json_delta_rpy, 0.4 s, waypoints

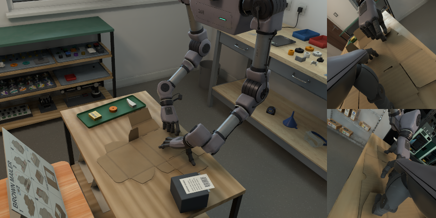R 240 -25 791, 5 12 -99, 42 90 13, 28, tips 16 18 108, 24 77 110, 5 44 74, -11 40 66, -27 37 59. L 313 113 776, 0 0 -100, -3 100 0, 96, tips 15 38 107, 29 -129 107, 5 -133 105, -19 -130 104, -44 -123 85. Base. Camera 1105 878 1742, -56 -63 -54, -77 64 4

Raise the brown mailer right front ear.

{"right": {"position": {"x": -0.1, "y": -31.7, "z": 36.1}, "rotation": {"roll": -0.1, "pitch": -0.1, "yaw": 0.0}, "grip": 0.31, "thumb": {"thumb_x": -1.0, "thumb_y": -2.0, "thumb_z": 1.0}, "index": {"index_x": -0.1, "index_y": 0.4, "index_z": 0.4}, "middle": {"middle_x": 0.0, "middle_y": 0.0, "middle_z": -0.5}, "ring": {"ring_x": 0.0, "ring_y": 0.0, "ring_z": 0.1}, "little": {"little_x": 0.1, "little_y": 0.8, "little_z": 0.0}}, "left": {"position": {"x": -2.3, "y": 0.7, "z": -11.7}, "rotation": {"roll": 0.4, "pitch": 0.1, "yaw": 0.2}, "thumb": {"thumb_x": -0.9, "thumb_y": -16.1, "thumb_z": 11.1}, "index": {"index_x": 0.1, "index_y": 7.5, "index_z": 5.1}, "middle": {"middle_x": 0.0, "middle_y": 6.6, "middle_z": 4.1}, "ring": {"ring_x": -0.1, "ring_y": 0.0, "ring_z": 0.0}, "little": {"little_x": -0.1, "little_y": -0.6, "little_z": 0.4}}}
